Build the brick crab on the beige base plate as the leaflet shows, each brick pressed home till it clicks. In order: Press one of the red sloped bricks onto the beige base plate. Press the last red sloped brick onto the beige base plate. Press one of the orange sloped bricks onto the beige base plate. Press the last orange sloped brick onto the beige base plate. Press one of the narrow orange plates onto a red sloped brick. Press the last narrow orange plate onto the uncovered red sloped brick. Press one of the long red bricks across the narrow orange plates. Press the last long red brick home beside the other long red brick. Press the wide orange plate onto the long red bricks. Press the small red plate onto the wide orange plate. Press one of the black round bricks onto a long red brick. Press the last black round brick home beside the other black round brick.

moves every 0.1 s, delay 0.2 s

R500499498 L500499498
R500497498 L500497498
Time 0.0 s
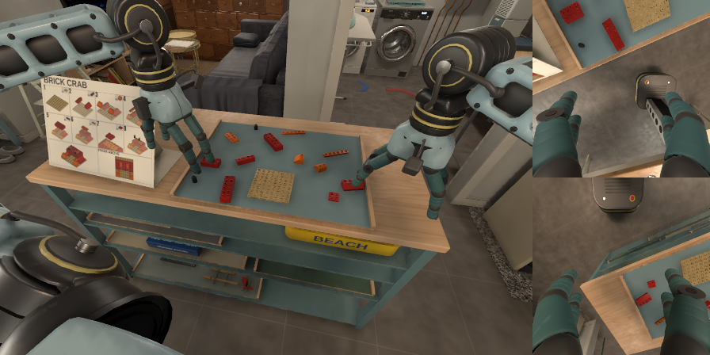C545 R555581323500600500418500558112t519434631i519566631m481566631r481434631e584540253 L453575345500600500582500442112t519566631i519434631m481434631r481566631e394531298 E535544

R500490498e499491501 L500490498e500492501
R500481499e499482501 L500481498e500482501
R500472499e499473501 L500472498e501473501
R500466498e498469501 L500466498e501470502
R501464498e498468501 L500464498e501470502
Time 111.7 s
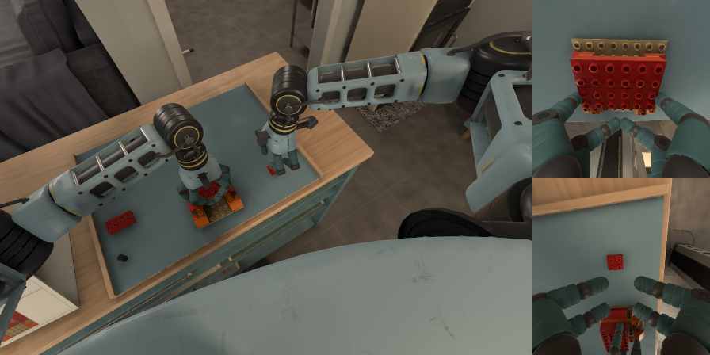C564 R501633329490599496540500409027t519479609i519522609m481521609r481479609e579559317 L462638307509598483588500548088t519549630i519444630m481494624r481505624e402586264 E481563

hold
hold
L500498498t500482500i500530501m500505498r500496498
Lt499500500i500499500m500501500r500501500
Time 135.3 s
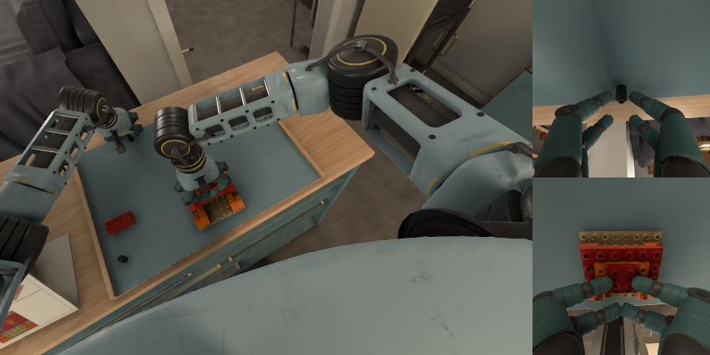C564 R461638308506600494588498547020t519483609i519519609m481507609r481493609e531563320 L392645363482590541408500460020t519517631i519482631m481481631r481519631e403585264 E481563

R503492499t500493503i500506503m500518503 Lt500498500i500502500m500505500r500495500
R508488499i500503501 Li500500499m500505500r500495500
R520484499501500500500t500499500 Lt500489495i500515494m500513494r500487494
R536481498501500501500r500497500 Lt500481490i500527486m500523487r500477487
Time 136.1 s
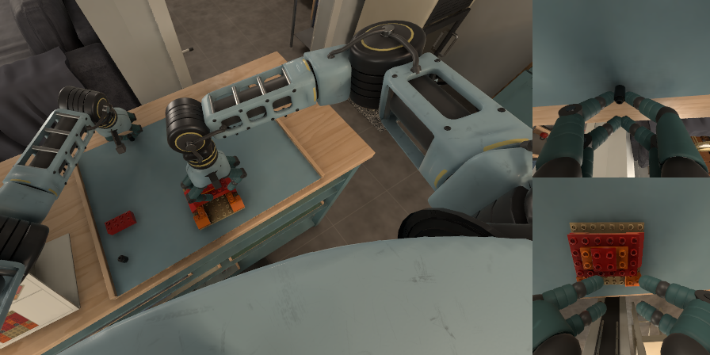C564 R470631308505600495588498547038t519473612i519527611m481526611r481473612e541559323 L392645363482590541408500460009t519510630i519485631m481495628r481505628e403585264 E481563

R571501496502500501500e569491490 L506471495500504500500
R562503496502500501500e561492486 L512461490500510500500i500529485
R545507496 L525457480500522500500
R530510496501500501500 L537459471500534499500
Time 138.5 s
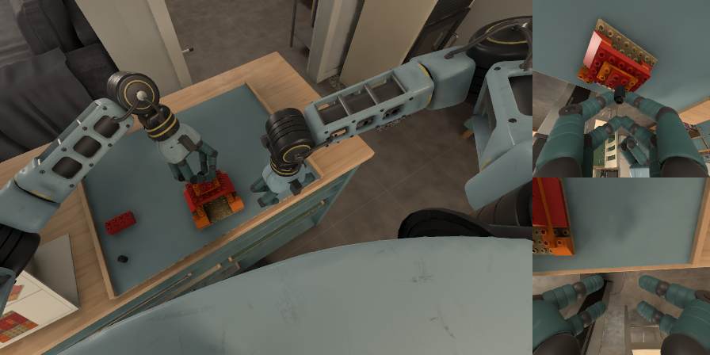C564 R505633306500600500588500547038t518473612i519527611m481527611r481473612e577555318 L463624313535590474556501583009t519510630i519485631m481495628r481505628e401584264 E481563

L506509494
hold
hold
L500500499
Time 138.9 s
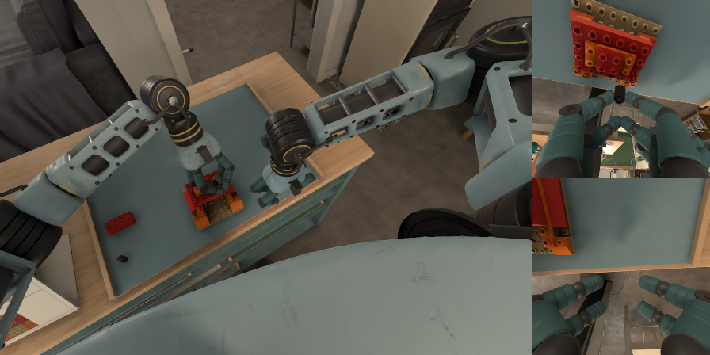C564 R505633306500600500588500547038t518473612i519527611m481527611r481473612e577556318 L469626308529589466574502568009t519510630i519485631m481495628r481505628e406585267 E481563

hold
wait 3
Lt500484493i500529485
R499500498 L499500499
hold
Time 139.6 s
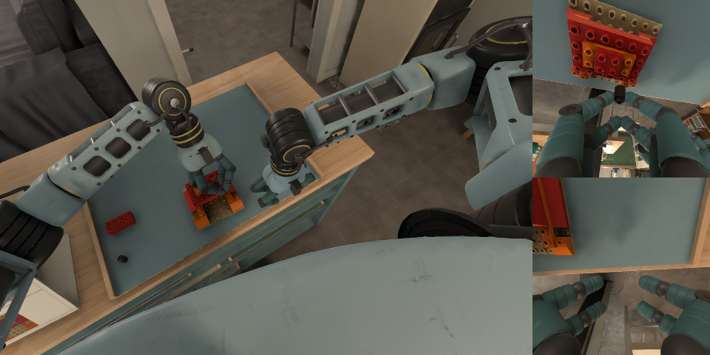C564 R505633306500600500588500547038t518473612i519527611m481527611r481473612e577556318 L469627308529589466574502568009t519510630i519485631m481495628r481505628e406585267 E481563

L498500499
hold
R499499499 Li500527486m500516491r500484491
hold
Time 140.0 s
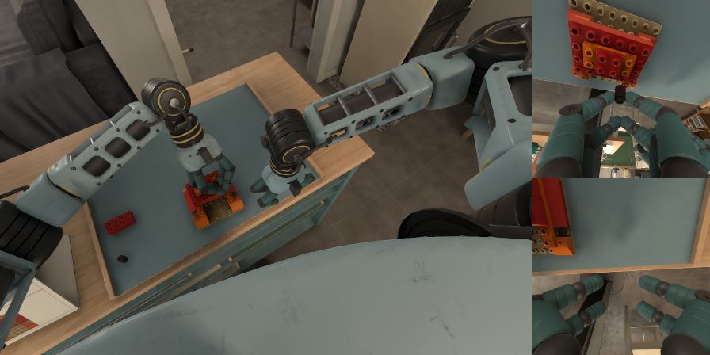C564 R505634306500600500588500547038t518473612i519527611m481527611r481473612e577556318 L469627308529589466573502568009t519511631i519486631m481495628r481505628e406585267 E481563

hold
L502503498502500502500
L503506498503500503500
L503511498
L501514499
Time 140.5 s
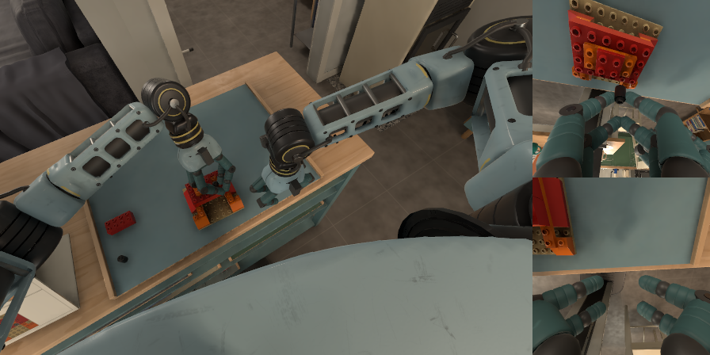C564 R505633306500600500588500547038t518473612i519527611m481527611r481473612e577556318 L469627308529590467573502568009t519511631i519486631m481495628r481505628e406585266 E481563

L500512500t500485493i500526486m500515491r500485491
L499508500
L500504501
L501501501
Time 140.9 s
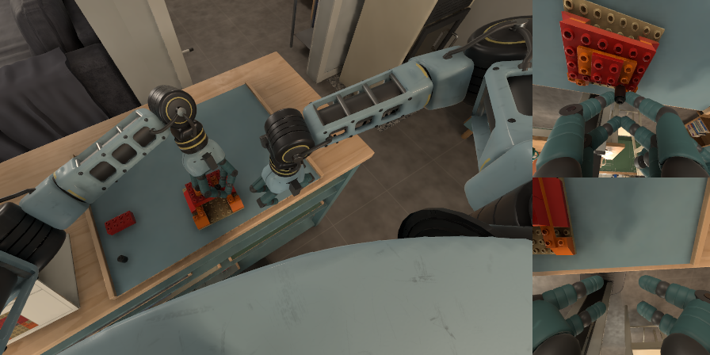C564 R505633306500600500588500547038t518473612i519527611m481527611r481473612e577556318 L470631308527591468573502568009t519511631i519486631m481495628r481505628e406586266 E481563

L500501501
R500500499 L499501500t500484493i500527485m500516491r500484491
L497501498
L496501497
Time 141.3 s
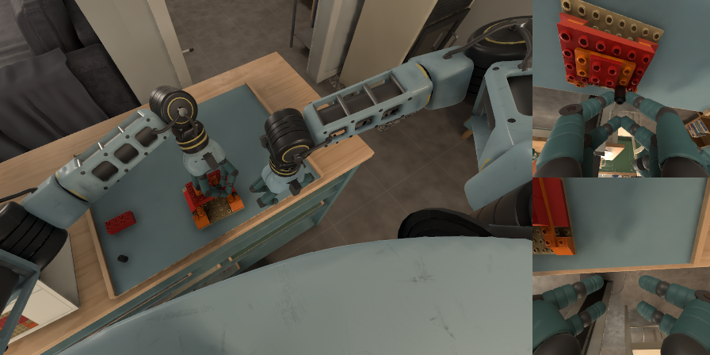C564 R505633306500600500588500547038t518473612i519527611m481527611r481473612e577556319 L470632309527591468573502568009t519511631i519486631m481495628r481505628e407586267 E481563

L497501498
L500501499
L501503499
L502505498
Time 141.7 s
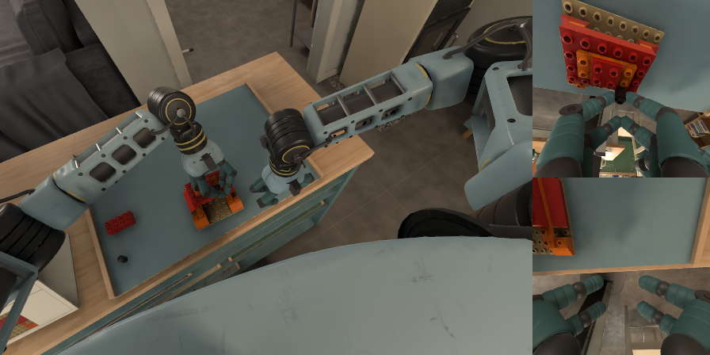C564 R505634306500600500588500547038t518473612i519527611m481527611r481473612e577556318 L469632308527591468574502568009t518511631i519486631m481495628r481505628e406586266 E481563

L501506498
L501506498
hold
hold
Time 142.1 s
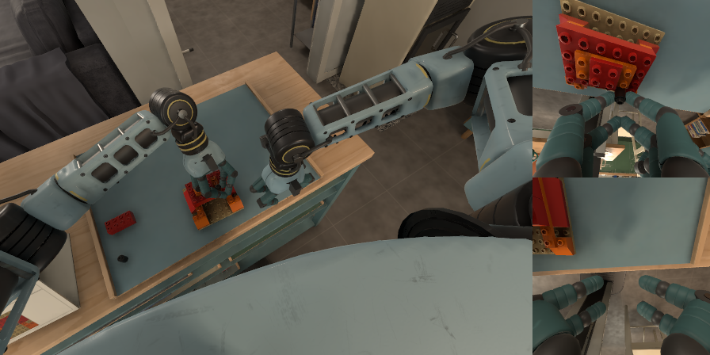C564 R505633306500600500588500547038t518473612i519527611m481527611r481473612e577556319 L469633308527591469573502568009t518511631i519486631m481495628r481505628e406587266 E481563

L500503499
L500501499i500528485m500517490r500483490
hold
hold
L500500499t500487495i500522490m500513493r500487493
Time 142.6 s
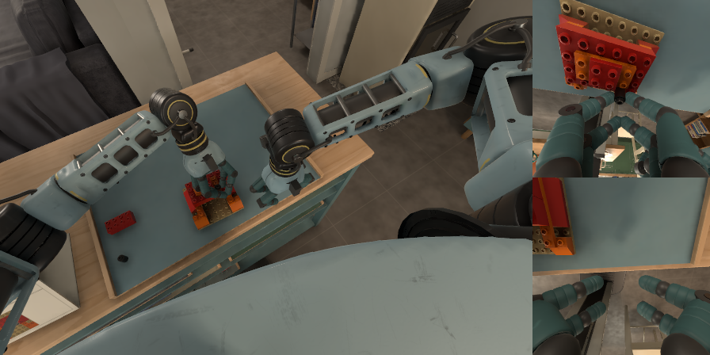C564 R505634306500600500588500547038t518473612i519527611m481527611r481473612e577556319 L469633308527591469573502568009t518511631i519485630m481495628r481505628e406587266 E481563

Lt500496498i500508497m500505498r500495498
L499498500t500501500i500499500m500499500r500501500
L498496501t500503500i500497500m500497500r500503500
Lt500505500i500495500m500495500r500505500
L498497500t500513500i500487500m500486502r500514502
Li500489500m500485502r500514502
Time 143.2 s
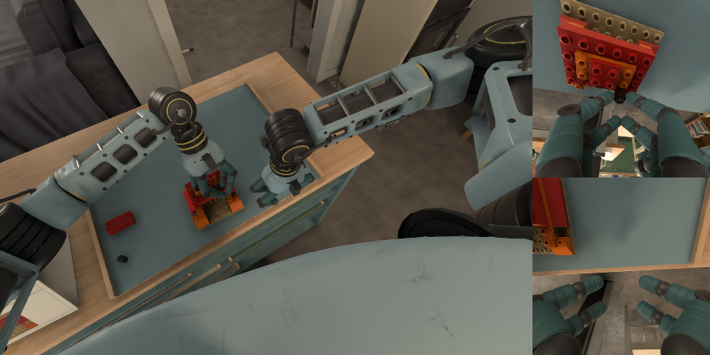C564 R505633306500600500588500547038t518473612i519527611m481527611r481473612e577556318 L469632308527591468573502568015t518514631i519483631m481492628r481508628e406586266 E481563

L499499499500500501500t500508500i500495500m500487502r500513502
Lm500492501
Li500502500r500505501
Lt500495500i500505500m500503501r500497501
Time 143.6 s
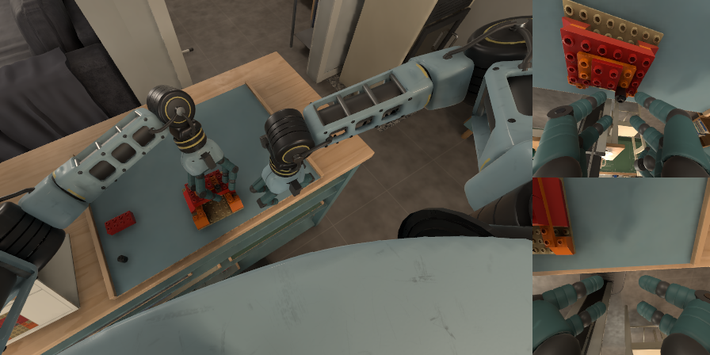C564 R505633306500600500588500547038t518473612i519527611m481527611r481473612e577556318 L469632309527591468573502568036t518525631i519473631m481479630r481521630e406586266 E481563

hold
Li500505500
Lt500495500i500505500m500505500r500495500
Lt500495500i500505500m500506500r500495500
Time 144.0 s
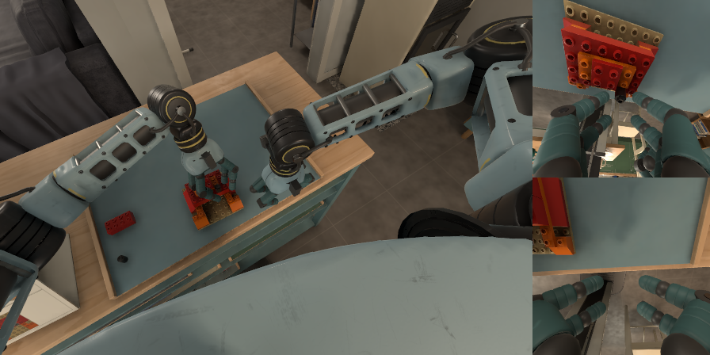C564 R505633306500600500588500547038t518473612i519527611m481527611r481473612e577556318 L469632309526591468573503568028t518521631i519477631m481479631r481521631e406586266 E481563

Lt500495500i500505500r500495500
Lt500495500i500505500m500505500r500495500
Lt500495500i500505500m500505500r500495500
Lt500495500i500505500m500505500r500495500
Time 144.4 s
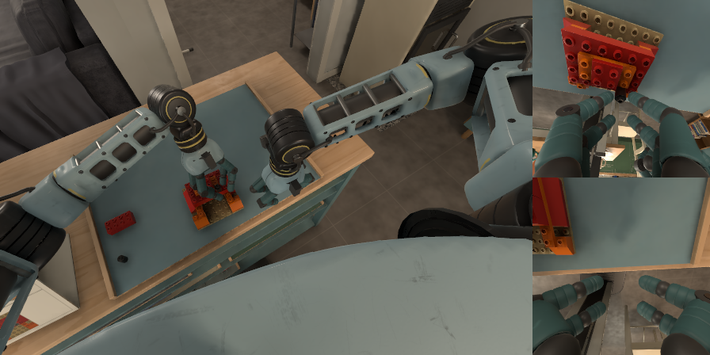C564 R505633306500600500588500547038t518473612i519527611m481527611r481473612e577556318 L469632309526591468573503568017t518516631i519483631m481485631r481516631e406586267 E481563

Lt500496498i500507497m500507497r500493497
Lt500488494i500520491m500518491r500482491
Lt500481490i500529484m500526484r500474484
Lt500483491i500527485m500521487r500479487
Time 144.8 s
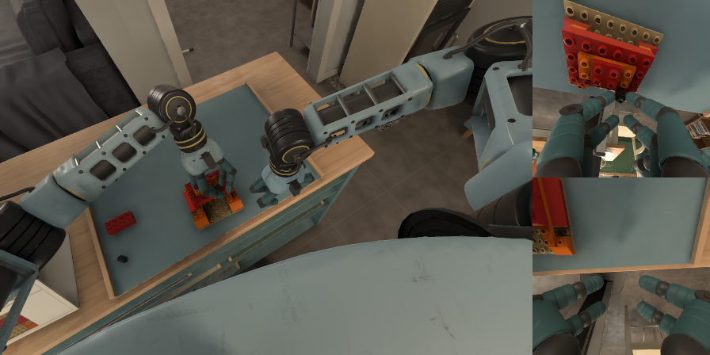C564 R505633306500600500588500547038t518473612i519527611m481527611r481473612e577556318 L469632309526591468573503568012t518513631i519485631m481491630r481509630e406586267 E481563

Lt500482491i500528484m500521487r500479487
Lt500481491i500529483m500522486r500478486
Lt500480490i500531482m500524485r500477485
Li500532481m500524484r500476484
hold
Lm500524484
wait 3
L500498498
L501498497500500499500
L503499495
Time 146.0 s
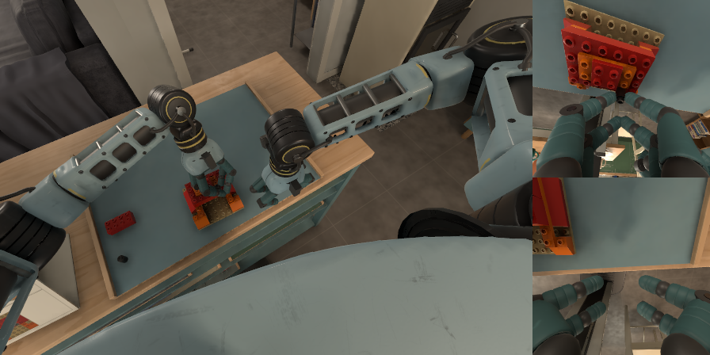C564 R505633306500600500588500547038t518473612i519527611m481527611r481473612e577556318 L469632309526591468573503568009t518511630i519487630m481495628r481505628e406586266 E481563

hold
L502501497
L501501500501500500500
L502501501
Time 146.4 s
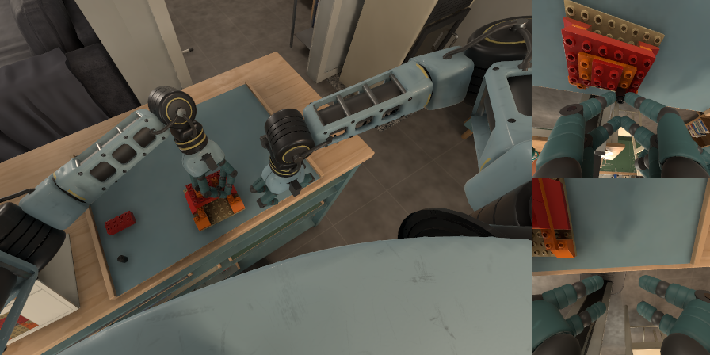C564 R505633306500600500588500547038t518473612i519527611m481527611r481473612e577556318 L469632308527591468573502568009t518511630i519487630m481495628r481505628e406586266 E481563

L500500500
L498500499
L496500498
L496500497
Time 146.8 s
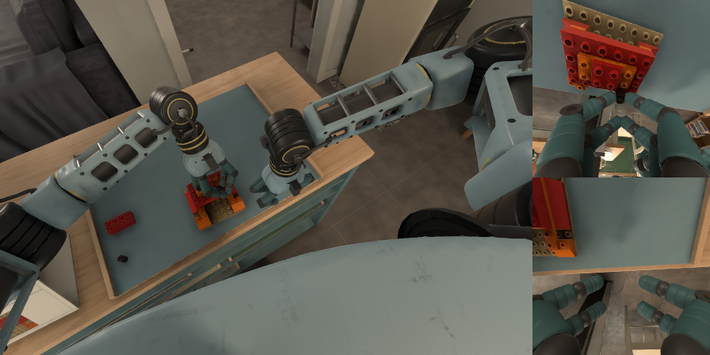C564 R505633306500600500588500547038t518473612i519527611m481527611r481473612e577556318 L470632308527591469573502568009t518511630i519487630m481495628r481505628e406586266 E481563

L498500498
L501501498
L502503499
L502505498
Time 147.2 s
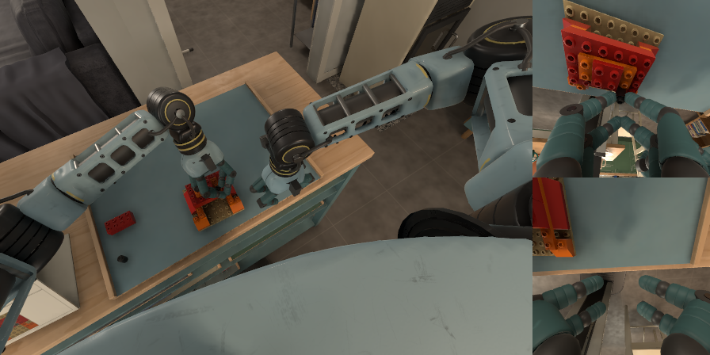C564 R505634306500600500588500547038t518473612i519527611m481527611r481473612e577556318 L469632308527591469573502568009t518511630i519487630m481495628r481505628e405586266 E481563

L502507498
L502508498
L502508498
hold
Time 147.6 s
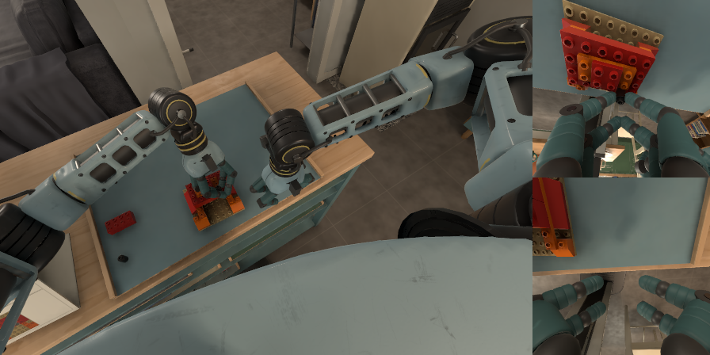C564 R505634306500600500588500547038t518473612i519527611m481527611r481473612e577556319 L469633308527591469573502568008t518511630i519487630m481495628r481505628e406586266 E481563

L502505498t501479489i500532480m500525483r500475483
L501502498
Li500533479m500526482r500474482
Li500534479
hold
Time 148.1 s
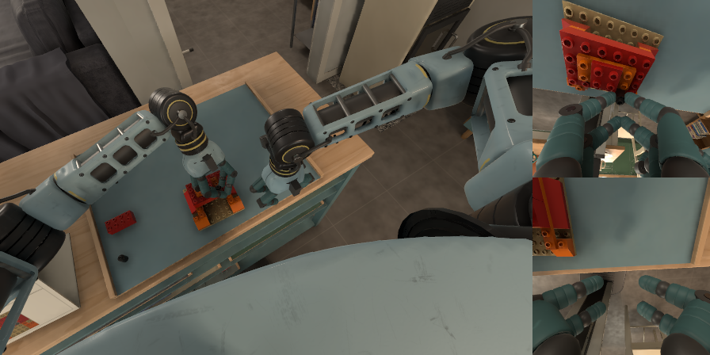C564 R505634306500600500588500547038t518473612i519527611m481527611r481473612e577556319 L469633308526592469573502568008t518511629i519486630m481495628r481505628e406586267 E481563

hold
L501502498t500489495i500519492m500514492r500486492
L501501498t499500500i500499500m500499500r500501500
Lt500502500i500498500m500498500r500502500
Lt500504500i500496500m500496500r500504500
L501500498t501507500i500494500m500491501r500508501
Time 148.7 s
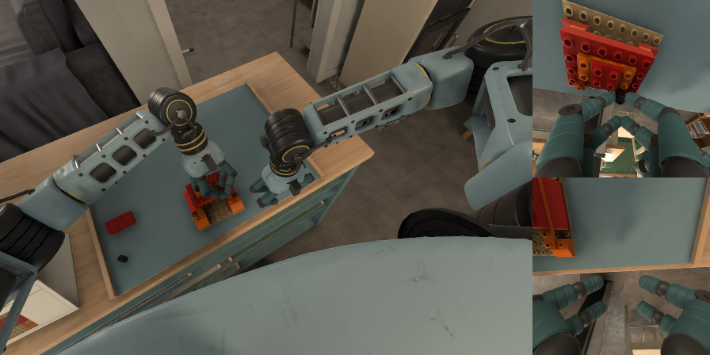C564 R505633306500600500588500547038t518473612i519527611m481527611r481473612e577556318 L469632308527591469573502568011t518512630i519485630m481494628r481507628e406586266 E481563

L501497499t500508501i500493500m500489502r500510502
L500491499t500505501i500496500m500490502r500510502
L498485498500499500500i500500501m500493502r500507502
L488478491501493501500
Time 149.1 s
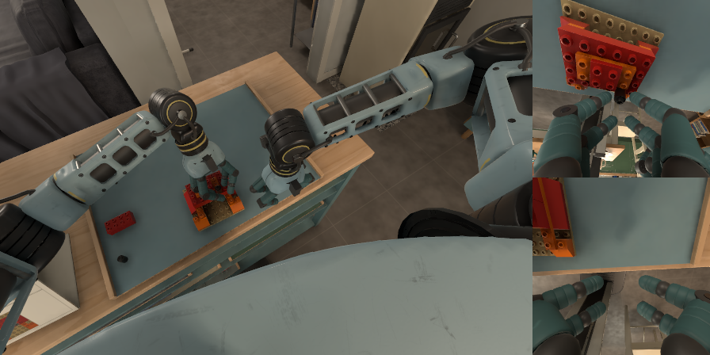C564 R505633306500600500588500547038t518473612i519527611m481527611r481473612e577556318 L469632308527591469573502568024t519519630i519479630m481486630r481514629e406586266 E481563

L475474482503485503500m500497501r500503501
L457478470505473506500
L443486461506462509500e444496438
L434493455506455511500
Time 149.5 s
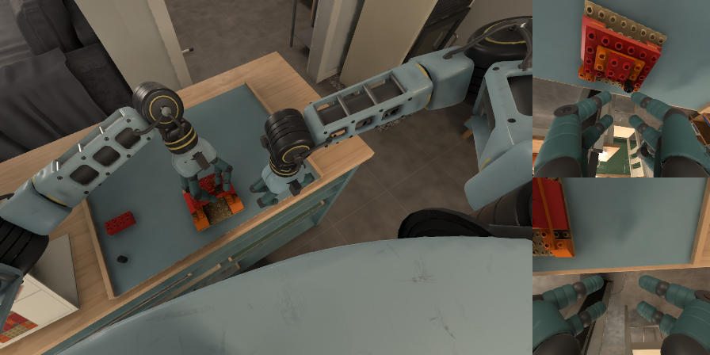C564 R505634306499600500588500547038t518473612i519527611m481527611r481473612e577556318 L465626305528592473567501574025t518520631i519480631m481480631r481520631e401585263 E481563

L431498453504452512500
L432501453503452513500
L433504453501451514500
L434510454499451514500
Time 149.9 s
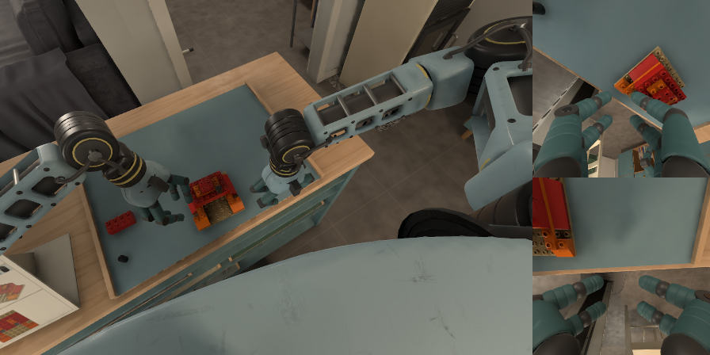C564 R505634306500600500588500547038t518473612i519527611m481527611r481473612e577556319 L445623293525596493524500597024t518520631i519480631m481480631r481520631e384583242 E481563

L436517456497452514500
L445527462496456513500
L457533471495461511500
L473533481495470508500
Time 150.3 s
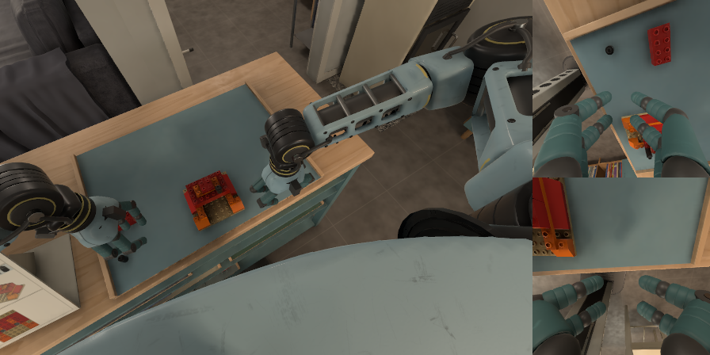C564 R505634306500600500588500547038t518473612i519527611m481527611r481473612e577556319 L423627279511599503470500596024t518520631i519480631m481480631r481520631e373570218 E481563

L486528490496478506500
L495518495
L499509498499494502500
hold
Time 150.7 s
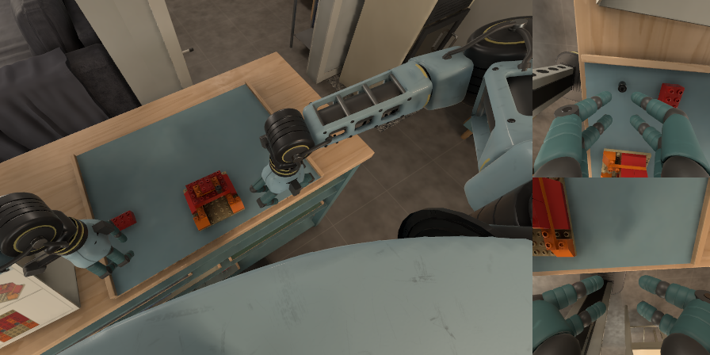C564 R505634307500600500588500547038t518473612i519527611m481527611r481473612e577556319 L414637273502600501441501580024t518520631i519480631m481480631r481520631e372565210 E481563

hold
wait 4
L501499500
hold
hold
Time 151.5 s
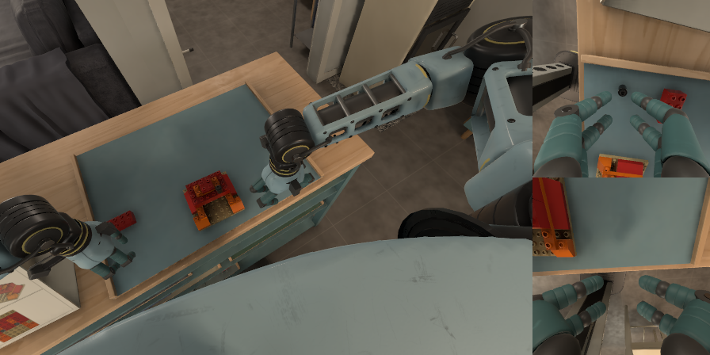C564 R505634306500600500588500547038t518473612i519527611m481527611r481473612e577556319 L413639273501600500438500579024t518520631i519480631m481480631r481520631e372566211 E481563

hold
L503506502500500501500t500503501i500497500m500497500r500503500
L504512504
L504516504
L502516502t500501500
L501514500
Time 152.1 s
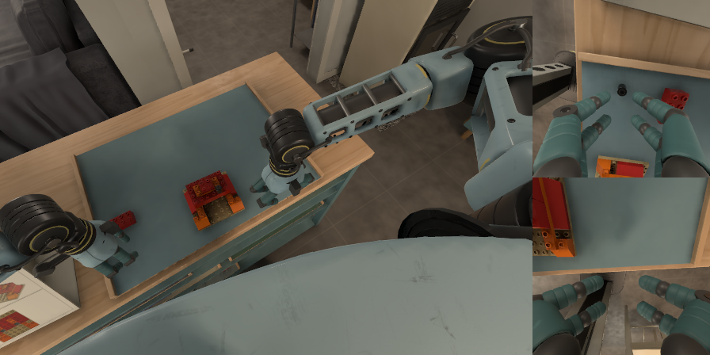C564 R505634306500600500588500547038t518473612i519527611m481527611r481473612e577556319 L414641274500600500438500579029t518523631i519478631m481478631r481522631e373568212 E481563

L501512499
L501509499
L501506499
hold
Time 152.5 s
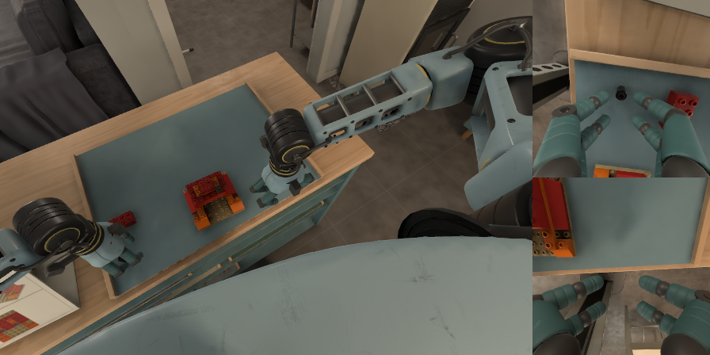C564 R505634306500600500588500547038t518473612i519527611m481527611r481473612e577556319 L414646274500600500438500579030t518523631i519477631m481477631r481523631e373571213 E481563

L501501499
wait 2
L500500500t500494500i500506500m500505500r500495500
L500501500
Lt500494500i500506500m500505500r500495500
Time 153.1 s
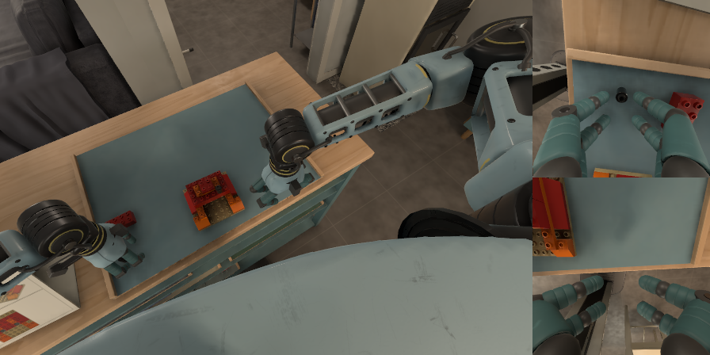C564 R505634306500600500588500547038t518473612i519527611m481527611r481473612e577556319 L414647274500600500438500579030t518523631i519477631m481477631r481523631e374572213 E481563

Lt500494500i500506500m500506500r500495500
L501500499t500494500i500506500m500505500r500495500
Lt500494500i500506500m500505500r500495500
Lt500499500i500501500m500506500r500495500
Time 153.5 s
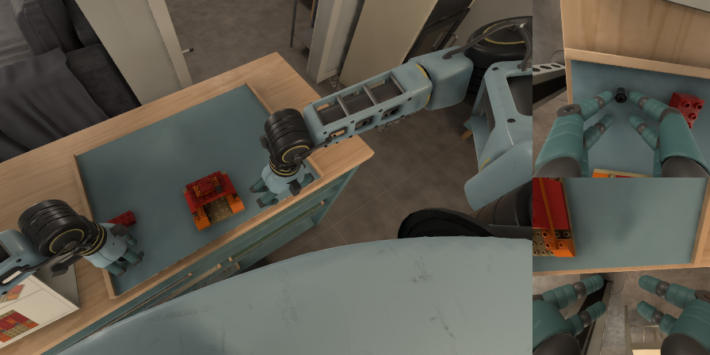C564 R505634306500600500588500547038t518473612i519527611m481527611r481473612e577556319 L414647274500600500438500579017t518516631i519483631m481482631r481518631e374572213 E481563

Lt500498499i500503499m500503500r500497500
Lt500489495i500517493m500513494r500487494
Lt500481491i500528485m500523487r500476487
L501498499t500479489i500531482m500525484r500475484
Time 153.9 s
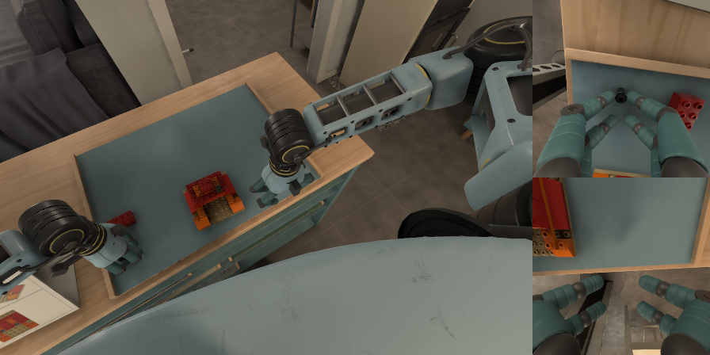C564 R505634306500600500588500547038t518473612i519527611m481527611r481473612e577556319 L414647274500600500438500579013t518514632i519485632m481488631r481513631e374572213 E481563

L501496499t500481491i500530484m500519489r500481489
L501490499i500529484m500517490r500483490
L501483500500501501500m500518490
L506472503500506501500
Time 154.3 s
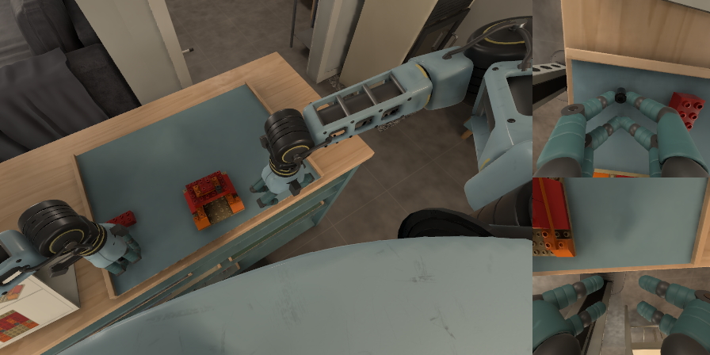C564 R505634306500600500588500547038t518473612i519527611m481527611r481473612e577556319 L414647274500600500438500579009t518512630i519486631m481495628r481505628e374572213 E481563

L514463507500513500500
L525461514500526500500
L535464520499538500500
L538473522499546500500
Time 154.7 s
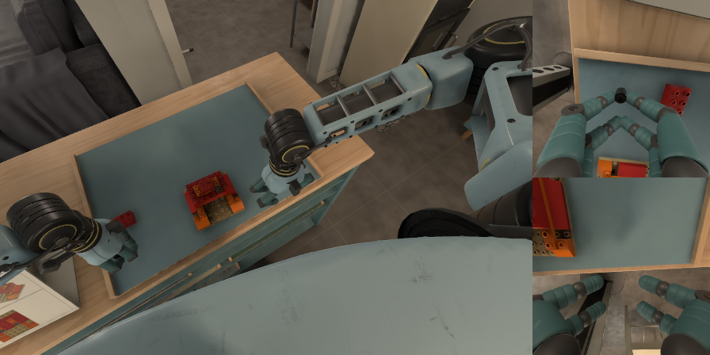C564 R505634306500600500588500547038t518473612i519527611m481527611r481473612e577556319 L416640275499600500442499582009t518512631i519486631m481495628r481505628e373571214 E481563

L539481523499550500500
L537488521499551500500
L536492520499551500500
L535494520499551500500
